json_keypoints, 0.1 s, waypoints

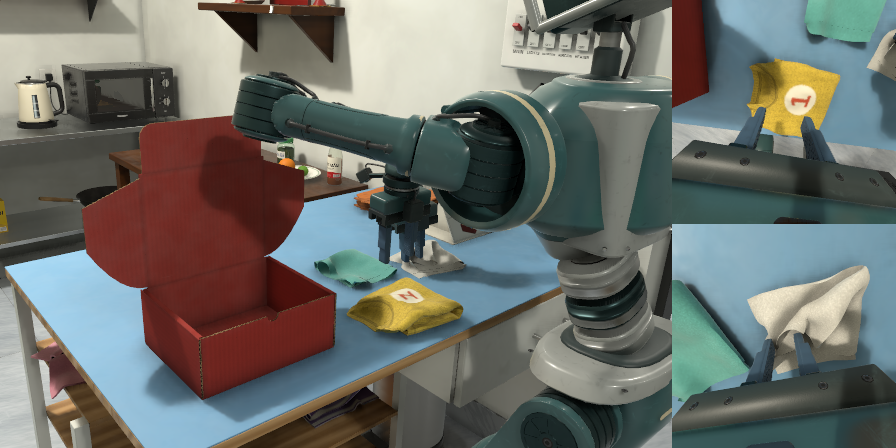R 479 -117 30, 0 -10 -99, -20 -98 10, 28. L 326 91 135, 4 -3 -100, -4 -100 3, 50. Base. Camera -428 869 570, 72 -60 -33, -63 -78 3
{"right": {"points": [479.5, -105.0, 149.6, 483.8, -94.0, 27.8, 474.4, -140.9, 32.7]}, "left": {"points": [321.7, 94.7, 254.4, 325.0, 56.1, 135.5, 327.9, 126.1, 133.5]}, "base": [0.0, 0.0, 0.000]}

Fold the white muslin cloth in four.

{"right": {"points": [483.8, -99.0, 155.2, 488.7, -72.1, 35.9, 479.3, -119.2, 34.6]}, "left": {"points": [321.1, 94.0, 254.3, 324.5, 55.5, 135.4, 327.9, 125.5, 133.5]}, "base": [-0.2, -0.3, 0.000]}
